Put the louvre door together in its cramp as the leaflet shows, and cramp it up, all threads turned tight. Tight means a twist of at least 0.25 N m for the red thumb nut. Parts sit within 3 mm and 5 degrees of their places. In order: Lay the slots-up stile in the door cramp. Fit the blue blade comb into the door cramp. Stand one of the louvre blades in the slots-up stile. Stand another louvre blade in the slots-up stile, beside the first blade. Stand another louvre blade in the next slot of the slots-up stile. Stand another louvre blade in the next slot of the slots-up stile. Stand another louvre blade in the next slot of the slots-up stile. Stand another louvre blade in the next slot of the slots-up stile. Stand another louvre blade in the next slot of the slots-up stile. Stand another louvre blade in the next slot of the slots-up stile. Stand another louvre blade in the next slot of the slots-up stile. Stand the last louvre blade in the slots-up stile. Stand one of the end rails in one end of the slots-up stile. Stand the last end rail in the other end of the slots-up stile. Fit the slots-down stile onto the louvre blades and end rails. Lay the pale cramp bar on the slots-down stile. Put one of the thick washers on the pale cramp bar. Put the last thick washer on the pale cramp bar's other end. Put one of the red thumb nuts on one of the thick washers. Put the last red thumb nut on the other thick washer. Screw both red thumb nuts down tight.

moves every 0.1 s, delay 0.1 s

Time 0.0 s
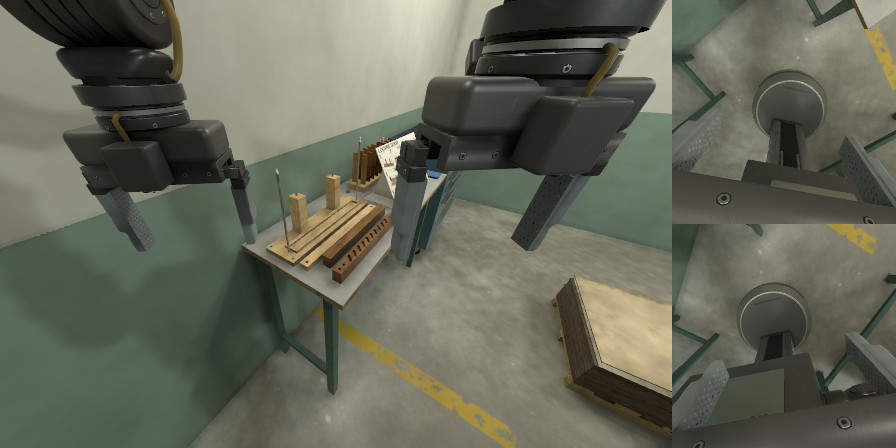C534 R528540289500600500600500509110e591482277 L458549303500600500600500509110e409476254

hold
R500498500 L500498500
R500495500e500495500 L500495500e500495500
R500489500e500489500 L500489500e500489500
R500484500e501483501 L500484500e499483501
R500479500e500479500 L500479500e500479500
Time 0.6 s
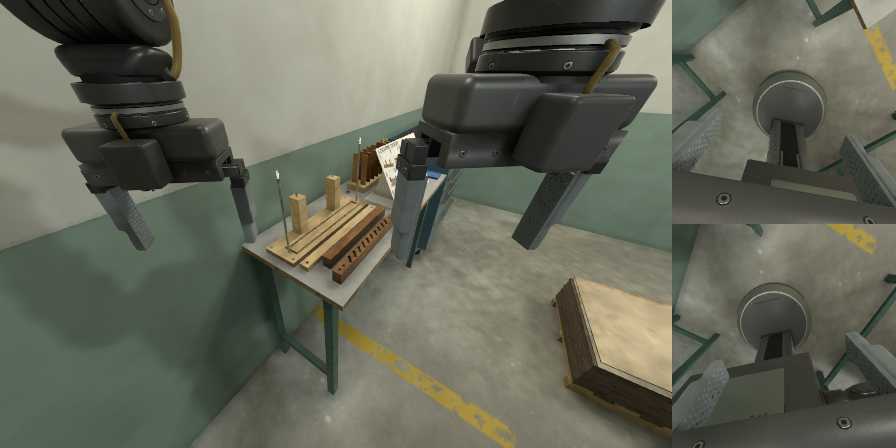C534 R528540289500600500600500509110e590482277 L458549303500600500600500509110e409476254

R500474500e499476498 L500474500e501476499
R500471499e498474496 L500471500e502475497
R500472499e498474495 L500472499e502475498
R500475499e499475497 L500475499e501476499
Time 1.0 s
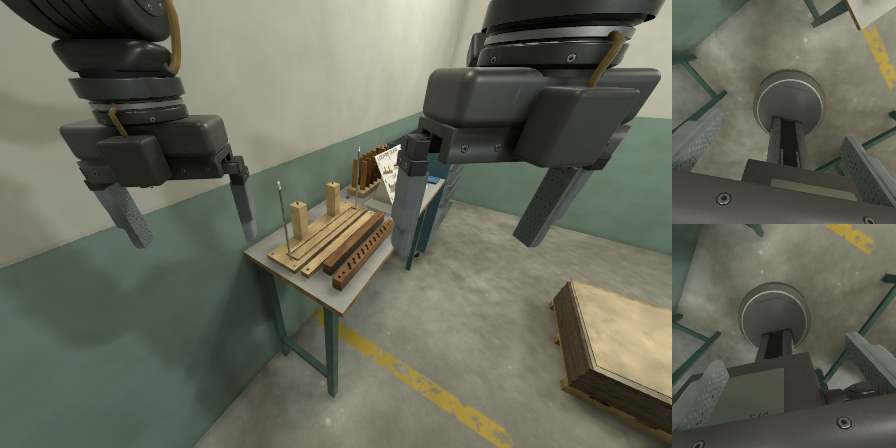C534 R528539289500600500600500508110e590482276 L458548303500600500600500509110e409476253

R500476500e500476500 L500476500e500476500
R500476501e500476501 L500477500e500476500
R500476501e500476500 L500476500e500476500
R500477500e500477501 L500477500e500477501
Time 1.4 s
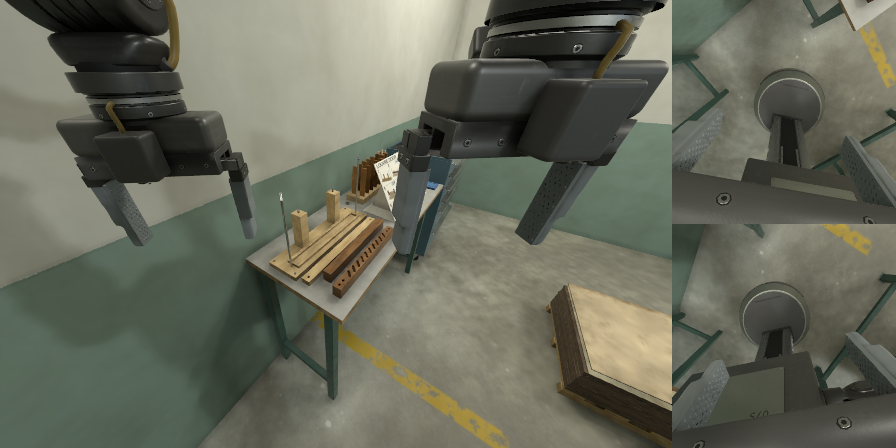C534 R528538289500600500600500509110e590481276 L458548303500600500600500509110e410476253

R500477499e500477500 L500476500e500477500
R500478500e500478501 L500478500e500477500
R500477500e500477500 L500477500e500477500
R500478500e500477501 L500478500e499477501
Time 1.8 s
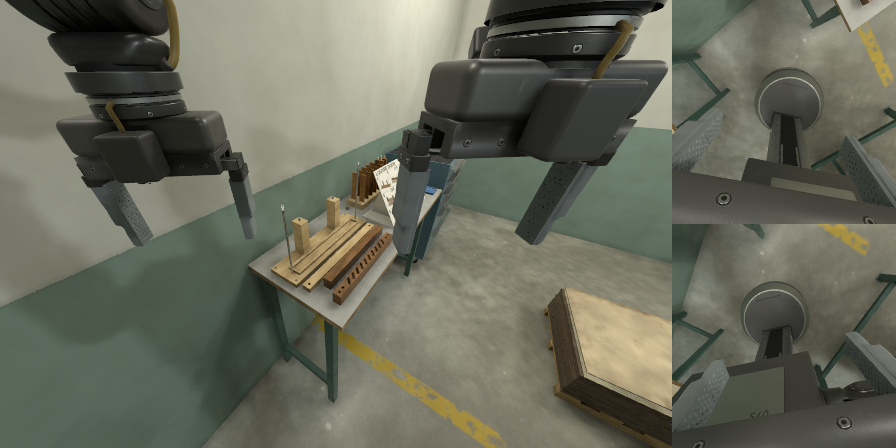C534 R528538289500600500600500509110e590480276 L458548303500600500600500509110e410474253

R500477500e500477501 L500477500e499477500
R500476500e500477501 L500477500e500476500
R500476500e500477501 L500477500e500476500
R500476500e500476500 L500476499e500476500
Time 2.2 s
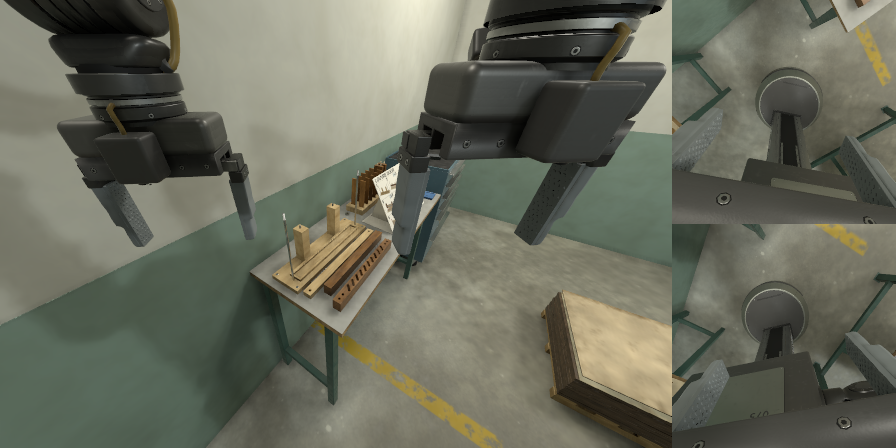C534 R528539289500600500600500509110e590481276 L458548303500600500600500509110e410476253

R500477500e500477501 L500476499e499477500
R500476500e500476500 L500476500e500476500
R500476500e500476500 L500476500e500476500
R500477500e500477501 L500477500e500476501
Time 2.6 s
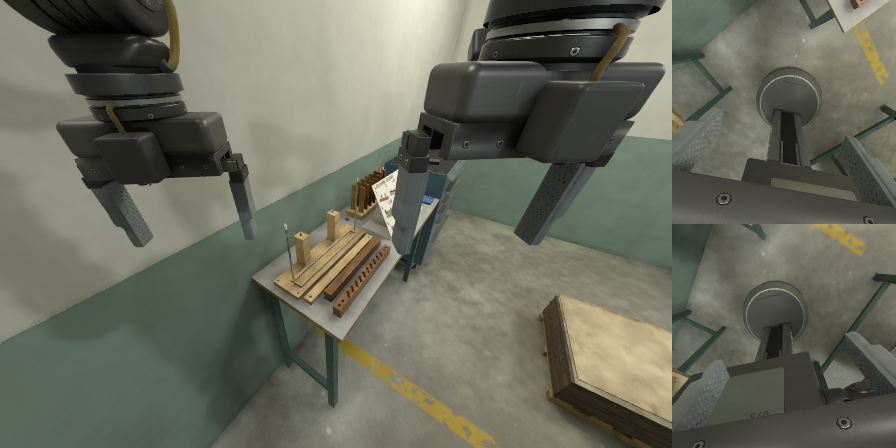C534 R528539289500600500600500509110e590482276 L458548303500600500600500509110e410476253

R500480500e501479503 L500480500e498478502
R500485500e502482505 L500485500e497480504
R500490500e502488504 L500491500e498487503
hold
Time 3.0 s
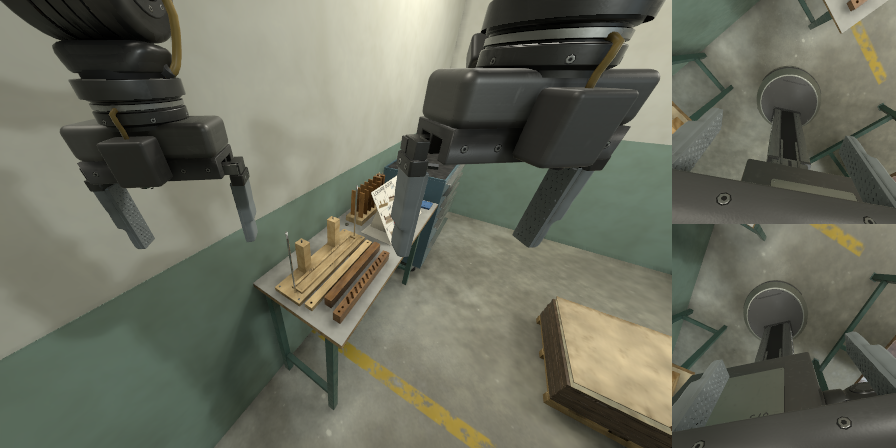C534 R528540289500600500600500509110e591482278 L458549303500600500600500509110e409476255

hold
hold
hold
hold
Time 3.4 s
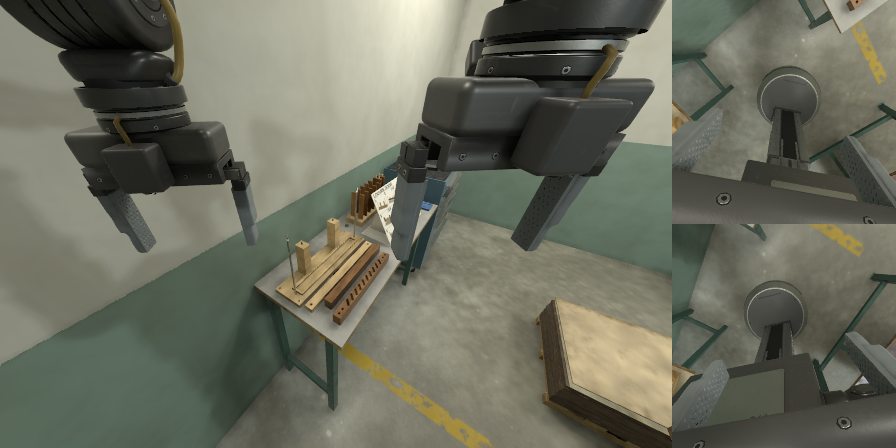C534 R528540289500600500600500509110e591482277 L458550303500600500600500509110e409476254

L500499500 B500500499
R500500500 B502500495
B505500487
B509500479
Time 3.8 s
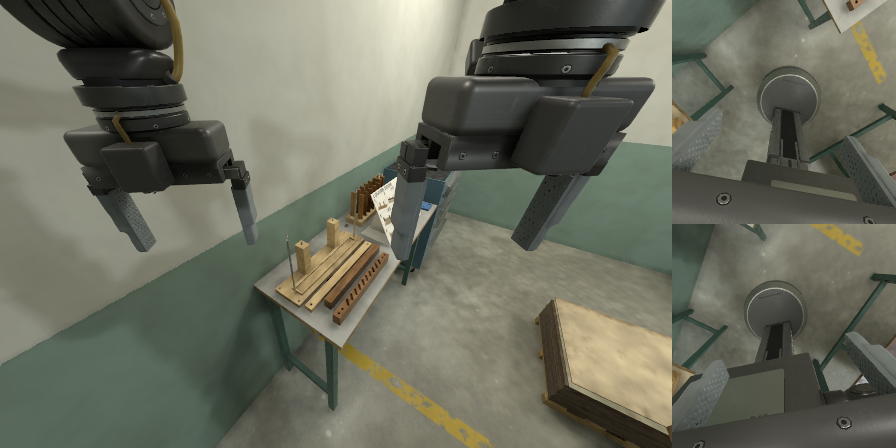C534 R528540289500600500600500509110e591482278 L458550303500600500600500509110e409476255

B512500470
B515499463
B518499455
B521499449
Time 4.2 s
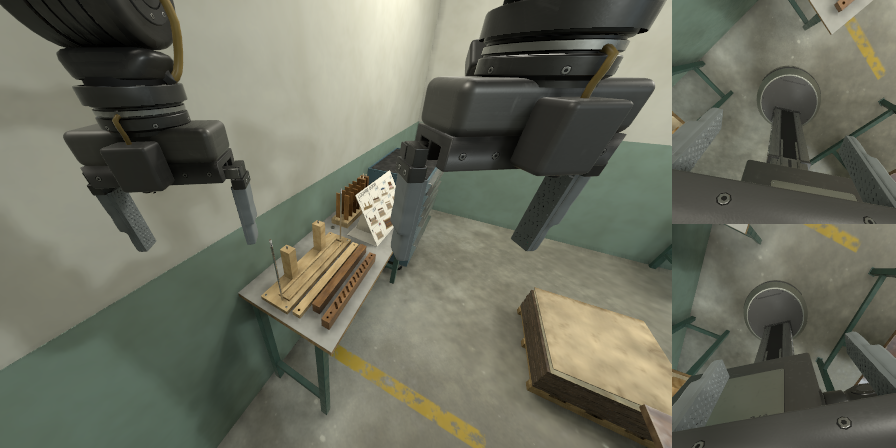C534 R528540289500600500600500509110e592482277 L458550303500600500600500509110e410476257

R501500500 B523499443
R501500500 L501500501 B526498436
B528498431
B530498427
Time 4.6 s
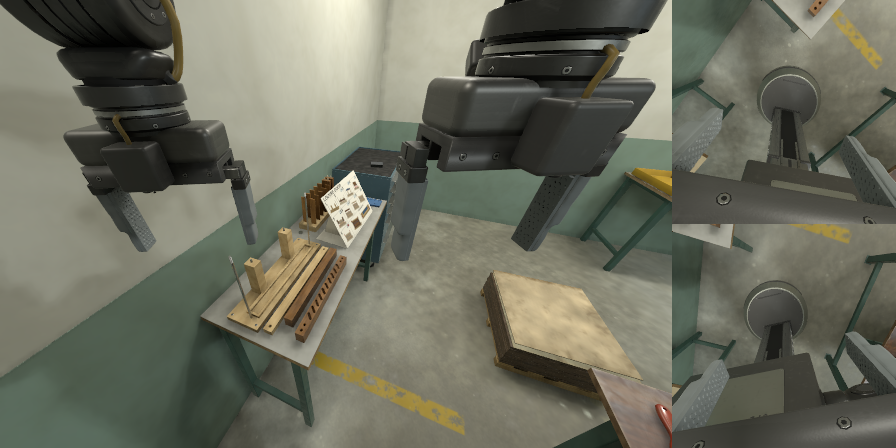C534 R528540289500600500600500509110e591483278 L459550303500600500600500509110e409476255

R502500501 B531498425
B533498419
B534497417
L502499499 B535497414
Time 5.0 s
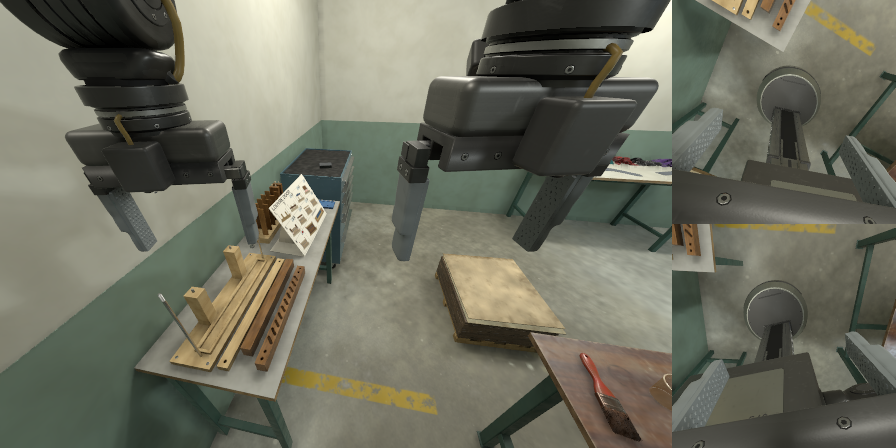C534 R528540288500600500600500509110e591482277 L459550303500600500600500509110e409476254

B535497414
B534497417
L501500500 B534497416
B534497417
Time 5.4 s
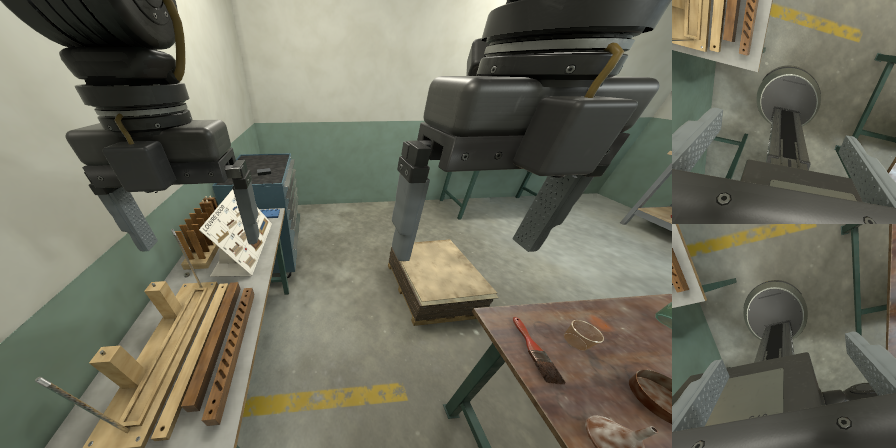C534 R528540288500600500600500509110e591482277 L459550303500600500600500509110e409476254

B533497420
R501500500 B531497424
B530497426
B528498432
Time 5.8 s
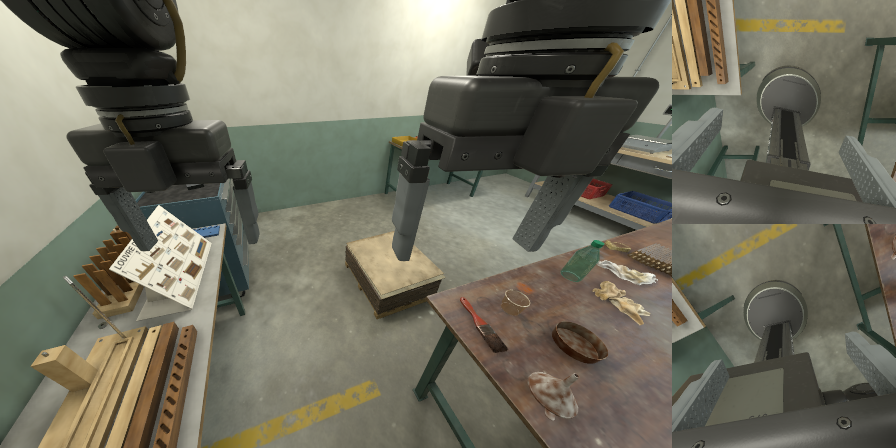C534 R528540288500600500600500509110e591482277 L459550303500600500600500509110e410476254

B526498438
L499499498 B524498443
B521498449
B518499456
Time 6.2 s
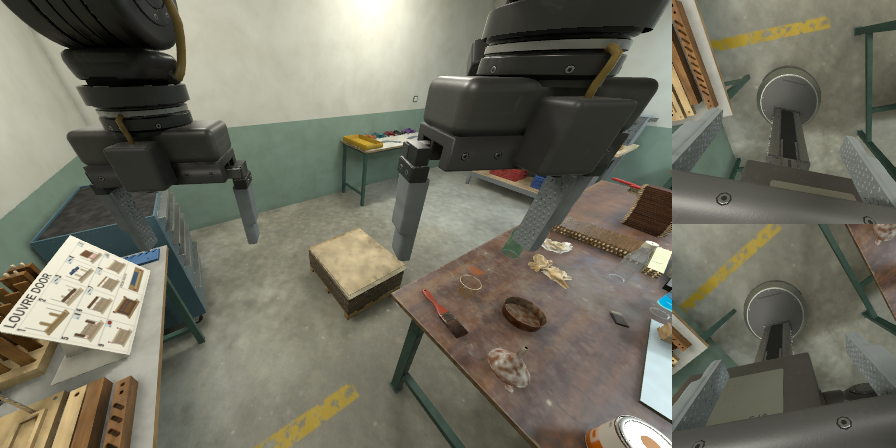C534 R528540288500600500600500509110e591482277 L459550303500600500600500509110e409476254

B515499463
B512499469
B509499476
R499500499 B505499485
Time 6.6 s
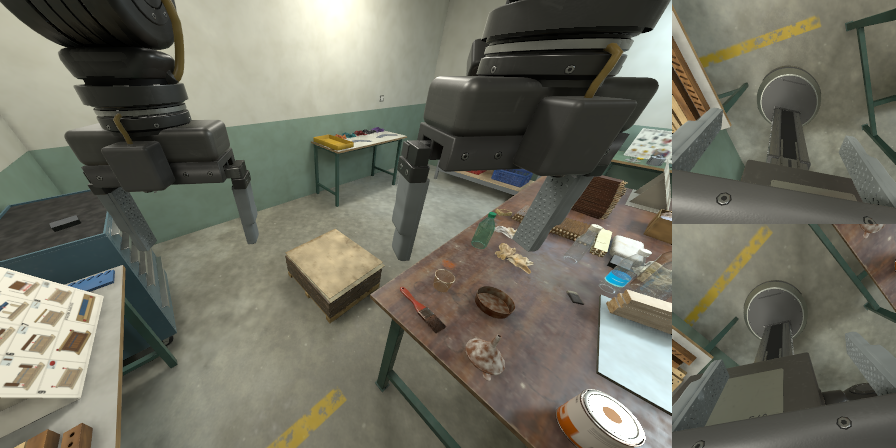C534 R528540288500600500600500509110e591482277 L459550303500600500600500509110e409476254

L499500498 B503499493
B504499500
B510499506
B518499513
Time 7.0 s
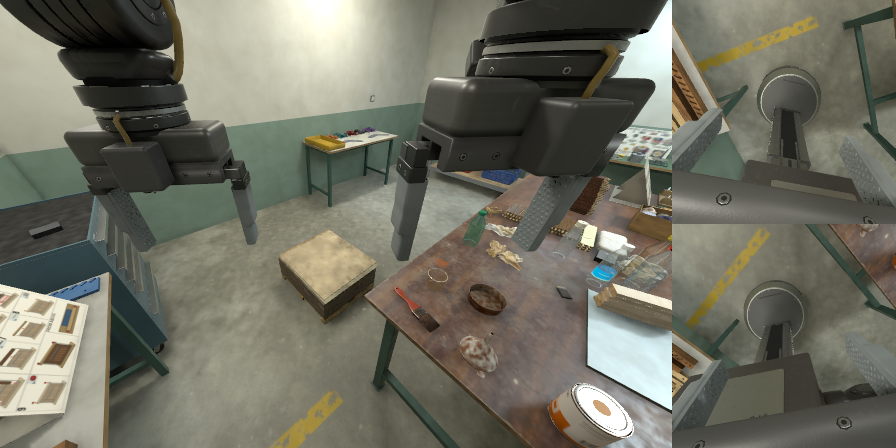C534 R528540289500600500600500509110e591483278 L458550303500600500600500509110e409476255

B526500520
R499501507 B533500528
L498501505 B540501533
B547501538
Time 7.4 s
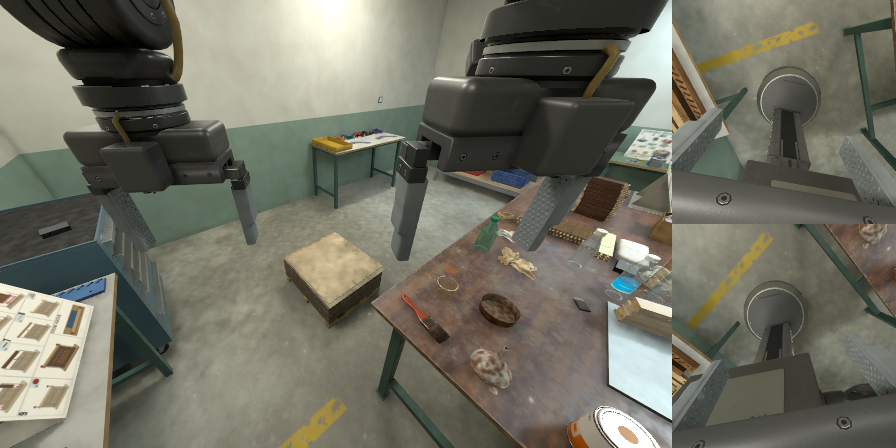C534 R528540289500600500600500509110e590483278 L458549303500600500600500509110e408476255

B553502542
B558503545
B562503548
L499501502 B567504549
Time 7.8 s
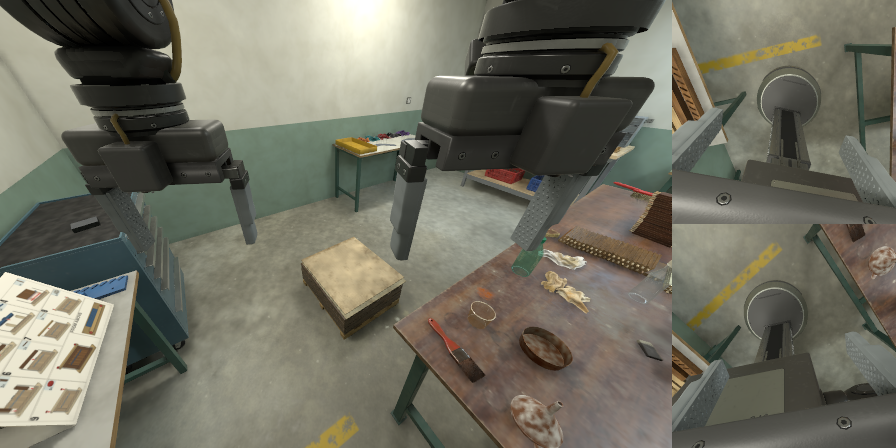C534 R528540289500600500600500509110e590482278 L458549303500600500600500509110e409476255

B571504551
B573505551
B574505551
B575505550
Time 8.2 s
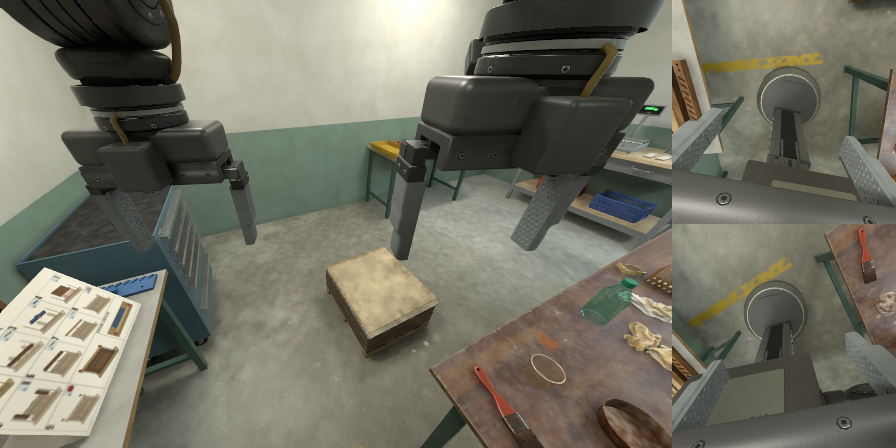C534 R528540289500600500600500509110e590482278 L458549303500600500600500509110e408476254

B575505548
B573504547
B572504545
B569504544
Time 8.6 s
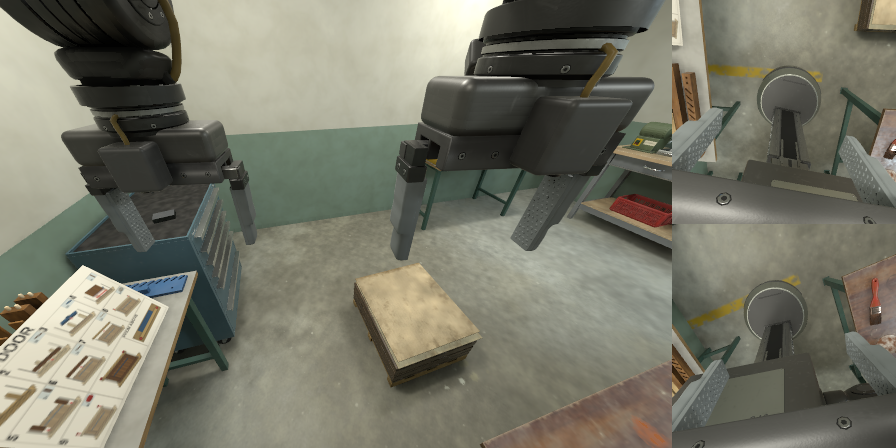C534 R528540289500600500600500509110e590482277 L458550303500600500600500509110e409476254

B565504542
B561503538
B555503533
B550503531
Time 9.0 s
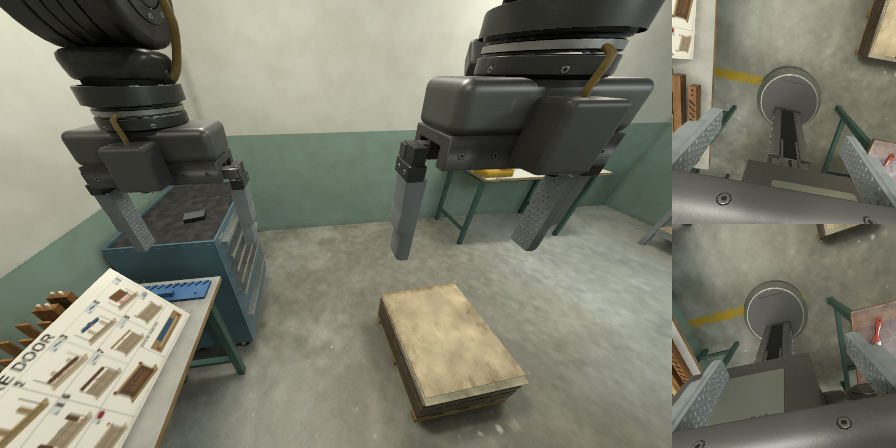C535 R528540289500600500600500509110e590482277 L458550303500600500600500509110e409476253

B544502527
B537502521
L501499498 B530502518
B523501513
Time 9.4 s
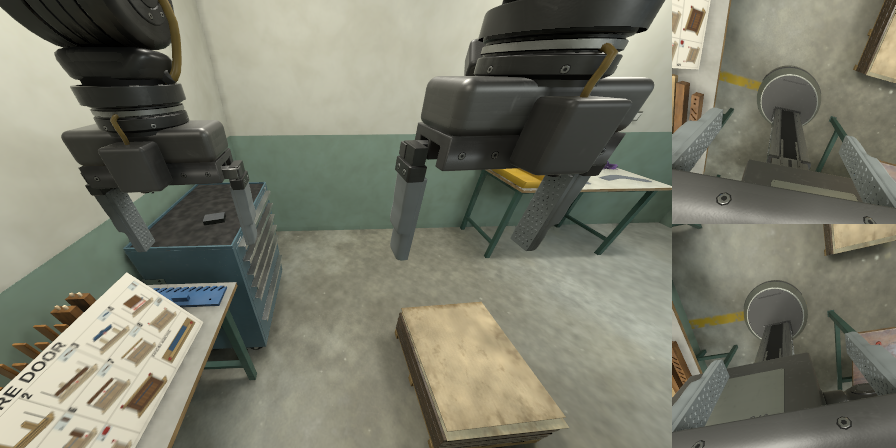C535 R528540289500600500600500509110e590482279 L458550303500600500600500509110e408476254

B516501506
B508501503
L502499497 B502501504
B501501509
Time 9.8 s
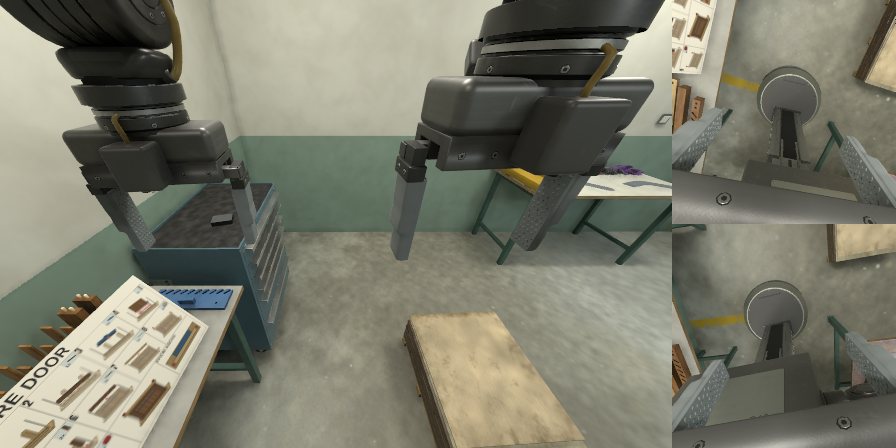C535 R528540289500600500600500509110e591482277 L458550303500600500600500509110e409476253

B502501517
B504501524
L497501502 B505501530
B507501536
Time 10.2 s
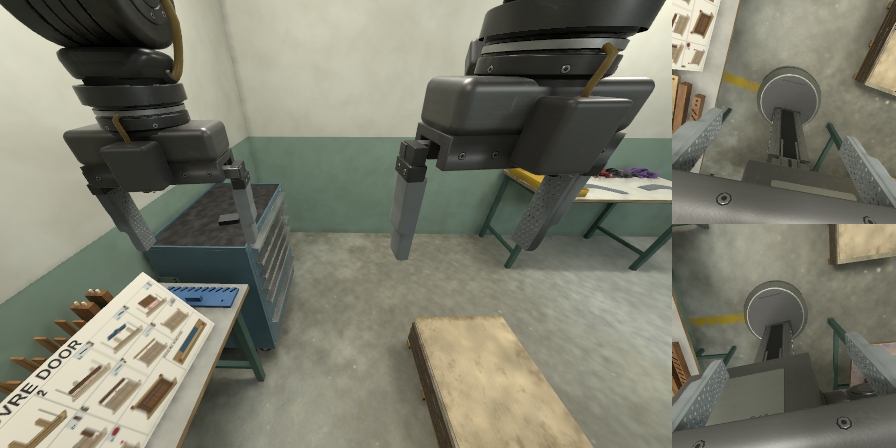C534 R528540289500600500600500509110e590483278 L458549303500600500600500509110e409476255

B508501541
B510501547
B511501553
L499500500 B512502557
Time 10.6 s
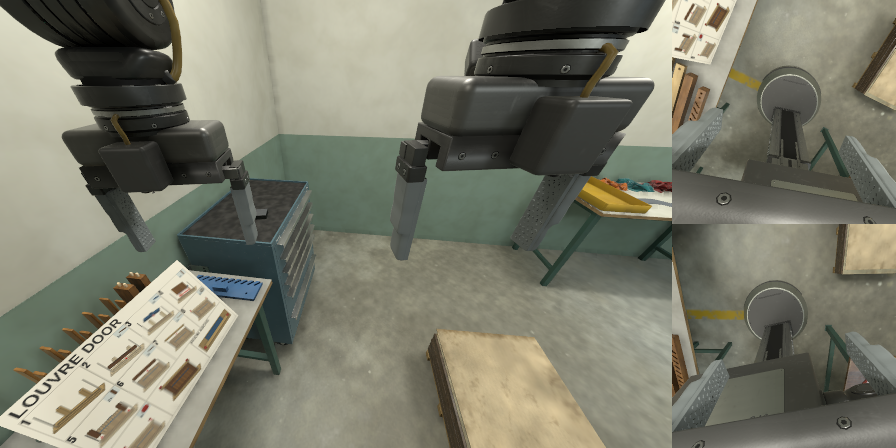C534 R528540289500600500600500509110e589482280 L458549303500600500600500509110e408476253

R498500501 B512502563
B513502566
B514502572
B515502574
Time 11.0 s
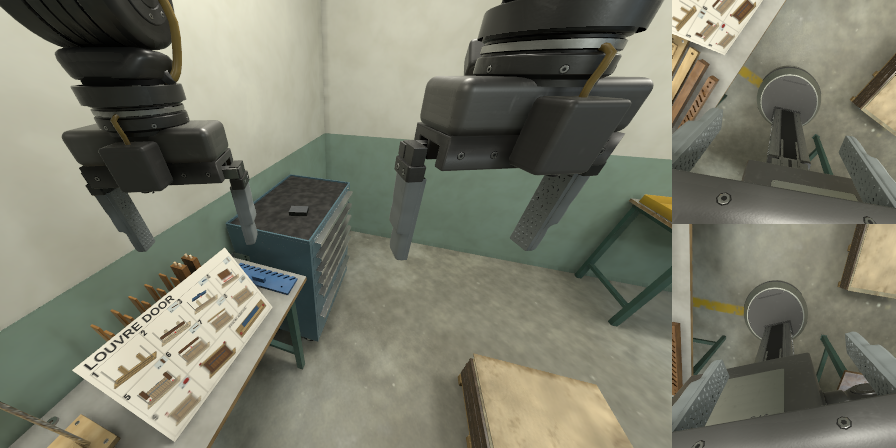C534 R527540289500600500600500509110e590482277 L458550303500600500600500509110e409476254

L499500499 B515502577
B516502580
B516502582
B516502584
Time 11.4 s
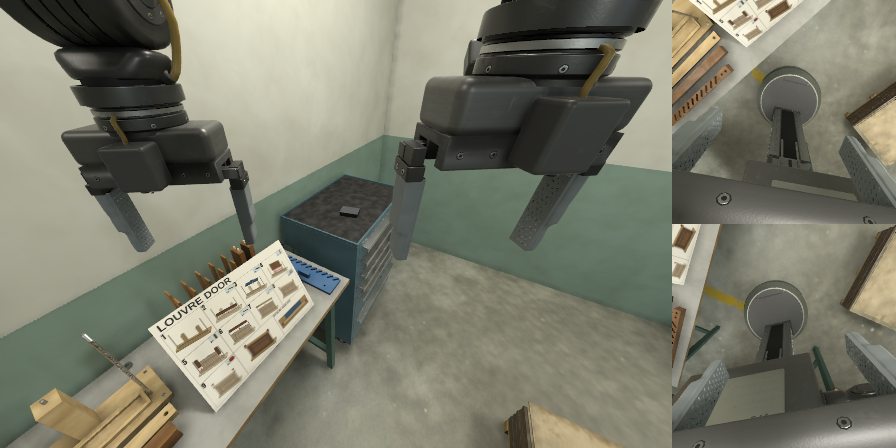C534 R527540289500600500600500509110e588482281 L458550303500600500600500509110e407476252

B516503585
B516503584
B516503583
B516503580
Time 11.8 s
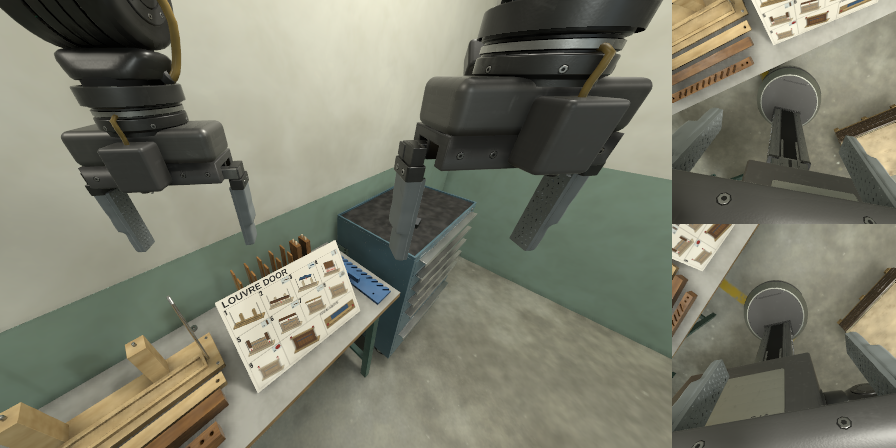C534 R527540289500600500600500509110e590482277 L458550303500600500600500509110e408476254

B516503580
B515502575
B515502574
B514502571
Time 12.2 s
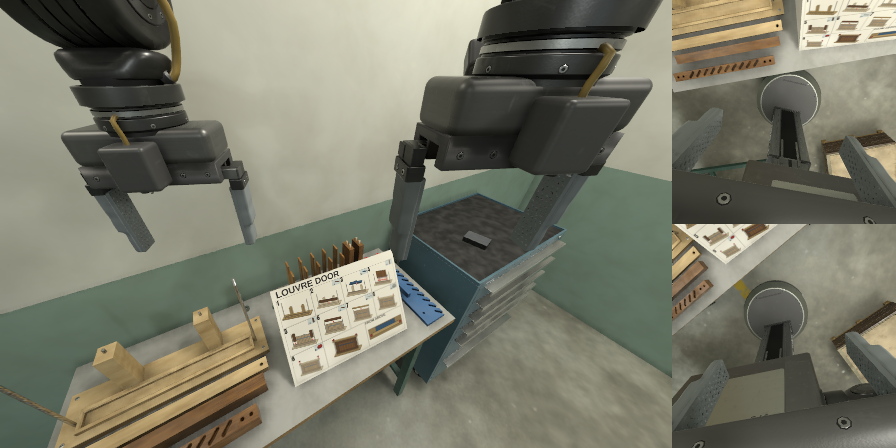C534 R527540289500600500600500509110e590482277 L458550303500600500600500509110e409476254

B513502568
B512502563
B511502561
B510502556
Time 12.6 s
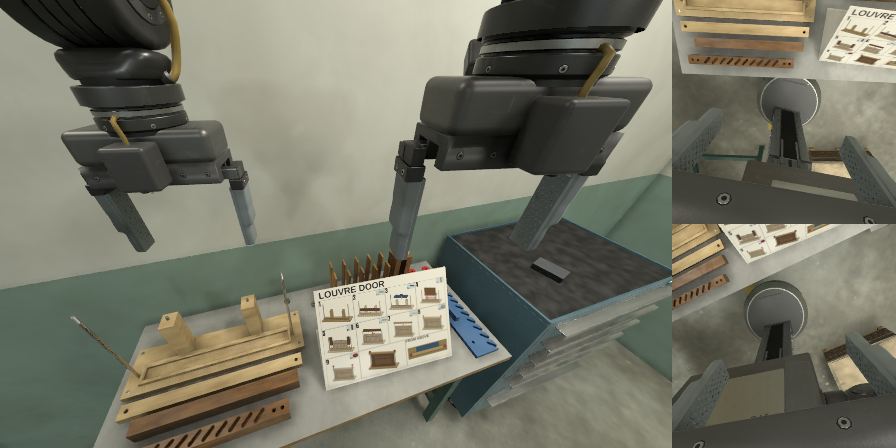C534 R527540289500600500600500509110e590482277 L458550303500600500600500509110e409476254

B509502551
B508502546
B507502539
R501500499 B505502534
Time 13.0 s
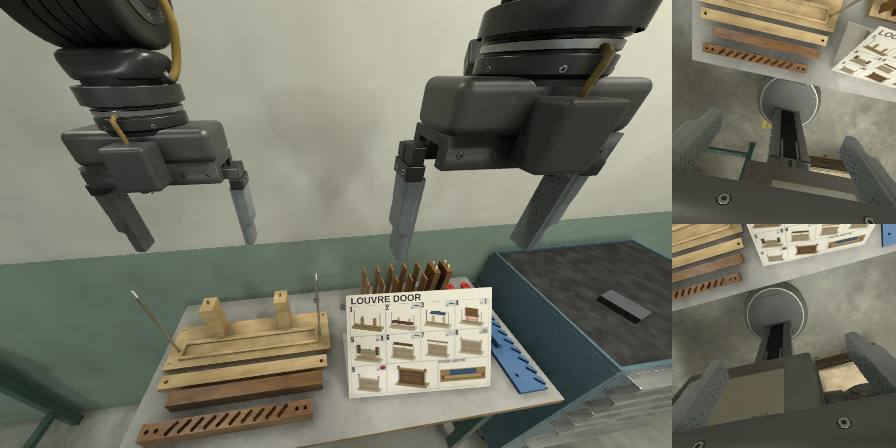C534 R527540289500600500600500509110e590482277 L458550303500600500600500509110e409476254

B504502527
L502499499 B503502522
B502502515
hold
